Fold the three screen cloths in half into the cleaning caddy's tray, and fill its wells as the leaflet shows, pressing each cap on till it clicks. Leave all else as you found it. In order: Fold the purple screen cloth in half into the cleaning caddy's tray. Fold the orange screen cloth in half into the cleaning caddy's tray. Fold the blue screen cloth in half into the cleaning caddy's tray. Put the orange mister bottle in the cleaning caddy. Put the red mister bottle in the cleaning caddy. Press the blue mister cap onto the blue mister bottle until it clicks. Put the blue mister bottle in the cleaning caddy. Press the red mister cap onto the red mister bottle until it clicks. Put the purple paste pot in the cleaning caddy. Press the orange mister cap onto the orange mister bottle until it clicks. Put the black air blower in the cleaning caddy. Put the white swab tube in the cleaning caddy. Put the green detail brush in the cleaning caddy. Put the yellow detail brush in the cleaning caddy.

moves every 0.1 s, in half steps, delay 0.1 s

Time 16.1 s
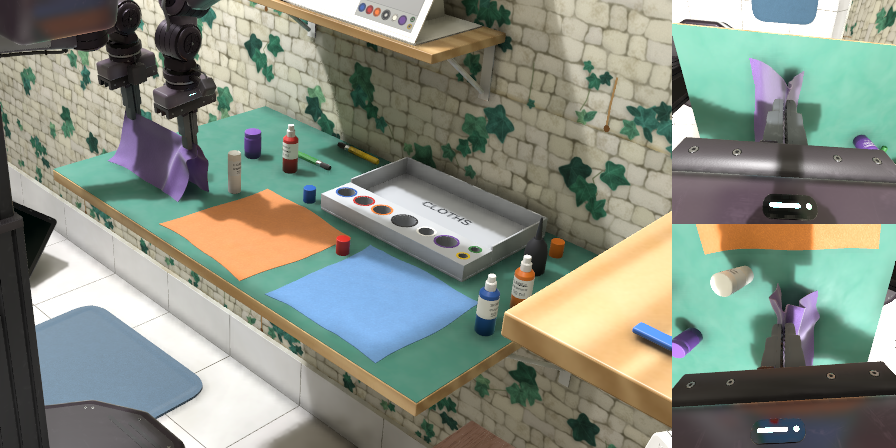C529 R439689668508599509429512430002e488581632 L406689702509599508571488570002e320641659

R503446503522500476500 L503444505523500478500
R503450503521500478500 L503448503521500478500
R503460503518500483500e476472527 L503460503518500483500
R502472500513500488500e478474526 L502474500513500488500
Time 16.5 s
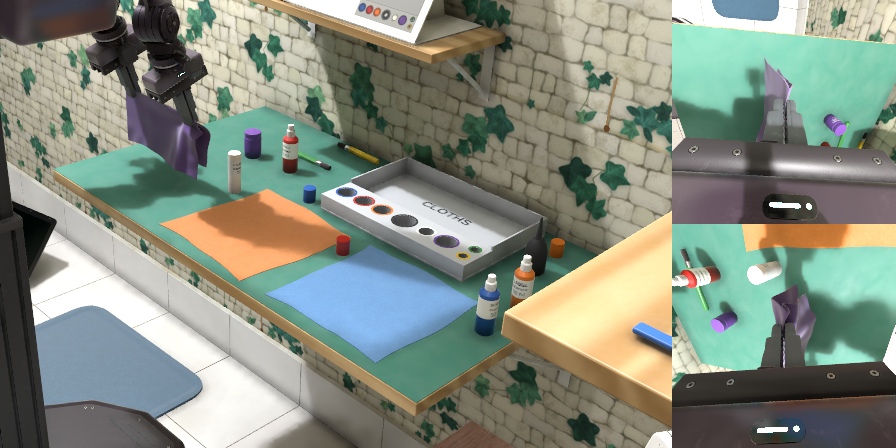C529 R440677669525594525433535434002e484575637 L407677703525594524567465566002e308634667

R502486498e486482515 L502486500
Re497492505
hold
hold
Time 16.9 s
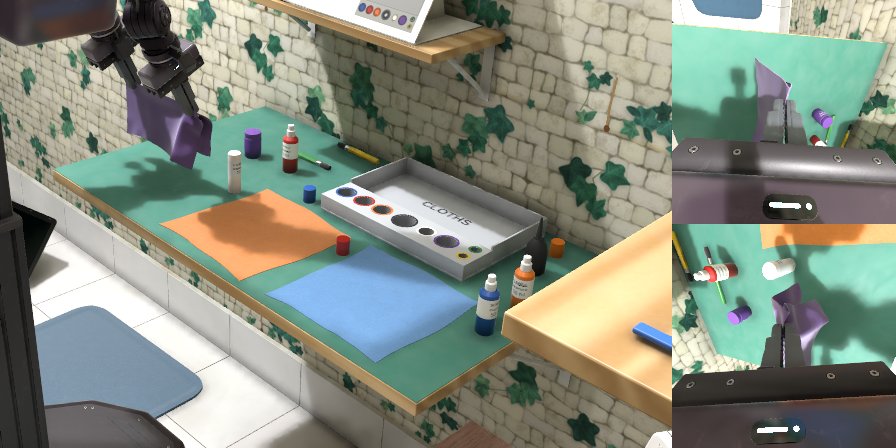C529 R440673670529591530435542436002e481571640 L407673703530591529565458564002e304631673

hold
R498498498500500498500
hold
hold
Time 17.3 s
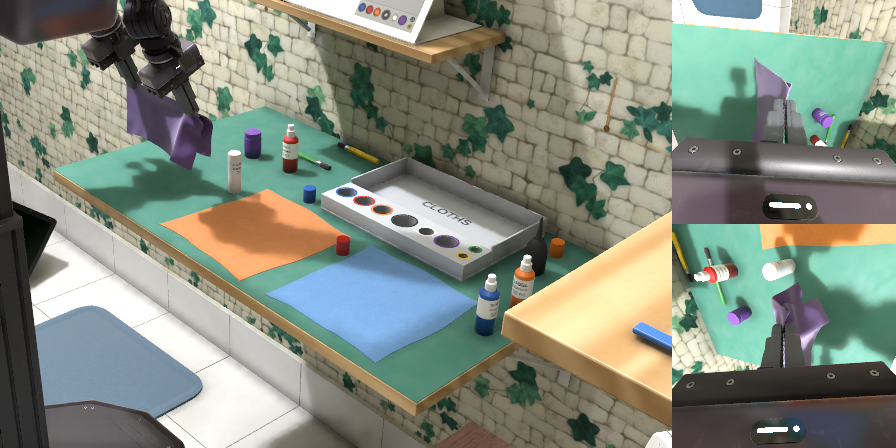C529 R440673670530591530436542436002e481571640 L407673703530591529565458564002e304631673

hold
hold
hold
hold
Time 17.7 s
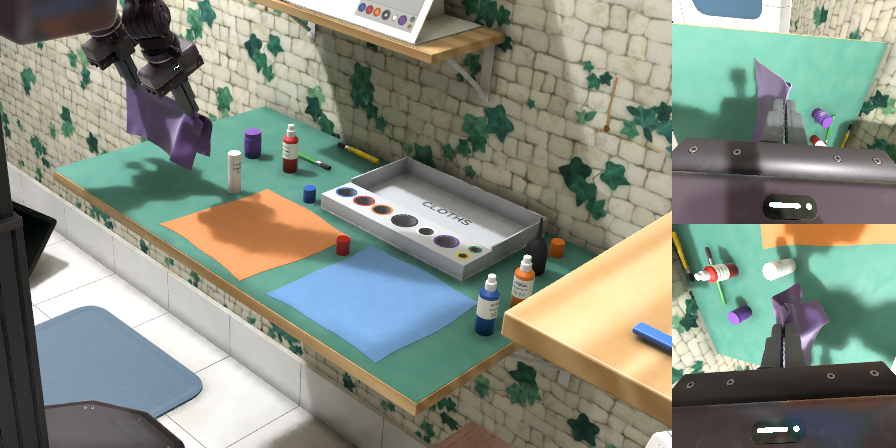C529 R440673670530591530436542436002e481571640 L407673703530591529565458564002e304631673

L498498498
hold
hold
hold
